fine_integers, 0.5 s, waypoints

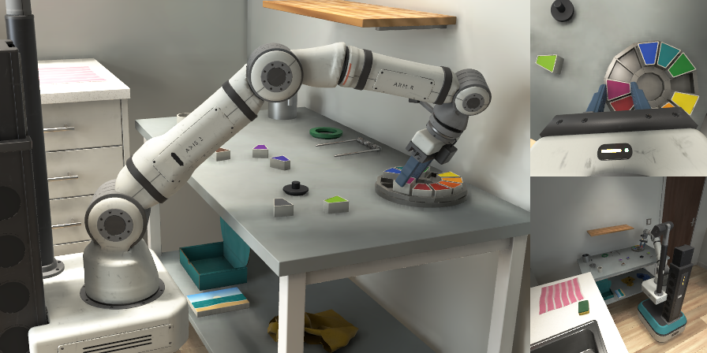R 640 -114 52, -22 45 -86, 90 43 0, 43. Base. Camera -192 -1280 498, 38 87 -31, 92 -40 1
63994,-11417,5173,-14235,-22566,-3780,4301,0,0,0

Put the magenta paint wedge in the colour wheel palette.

63935,-11430,4078,-14234,-22567,-3779,3707,-19,0,0
